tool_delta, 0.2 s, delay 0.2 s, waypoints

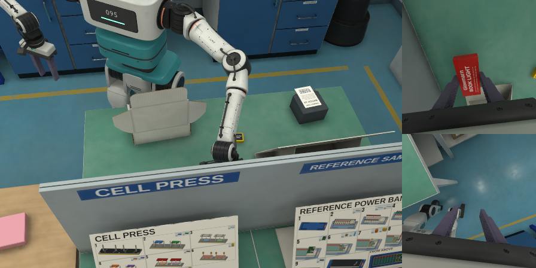R -593 1120 1114, 0 100 0, -92 0 38, 58. L 184 1208 661, 33 94 7, -21 0 98, 54. Base. Camera 1272, 3 81 59, 100 -3 0

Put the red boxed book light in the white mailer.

R500501500500500499500 L497557405497509495491 B500500500
